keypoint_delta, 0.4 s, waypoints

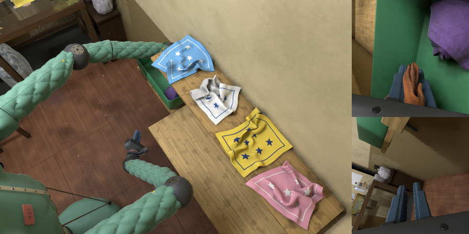R -246 1371 561, 9 20 98, 64 74 -21, 12. L 27 1225 793, 36 61 -70, -29 79 54, 15. Base. Camera 2079, -2 90 43, 100 2 0

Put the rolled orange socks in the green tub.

R500500500 L505519494501497497498504502 B500500500
